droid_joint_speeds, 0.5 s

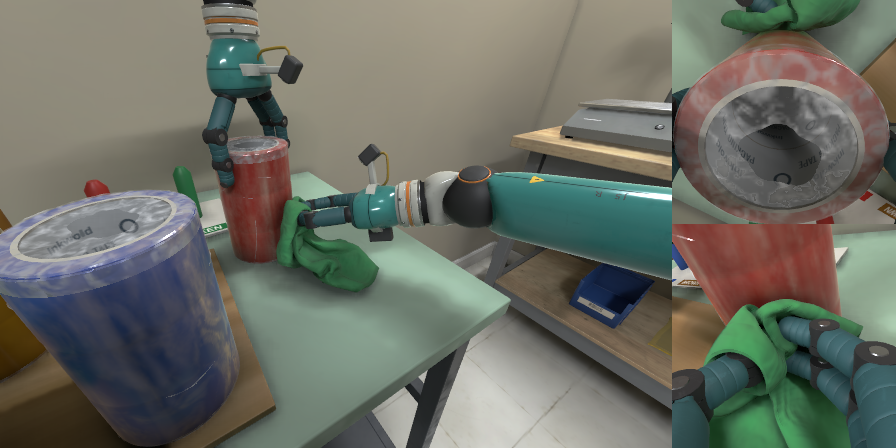R joints 50 32 -49 74 -58 29 -151, 564 35 69, 34 90 -27, 89 -40 -24, 0, tips 0 -10 144, 12 5 145, -12 5 145. L joints 98 33 -87 56 -79 82 -162, 586 102 146, 0 0 -100, -91 41 0, 98, tips 0 57 146, 12 -57 146, -12 -58 147. Torso joints 483. Base. Head -2 30. Camera 198 -3 264, 87 -3 -50, -3 -100 0

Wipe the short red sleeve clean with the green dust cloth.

[0.01, 0.02, -0.01, 0.02, -0.01, -0.01, 0.04, 1.00, 0.000, 0.000, 0.000, 0.000, 0.000, 0.000, 0.000, 0.000, 0.000, 0.00, 0.01, 0.00, 0.02, -0.01, -0.01, -0.02, 0.34, 0.000, 0.000, 0.000, 0.000, 0.000, 0.000, 0.000, 0.000, 0.000, 0.000, 0.000, 0.000, 0.000, 0.00, 0.00]
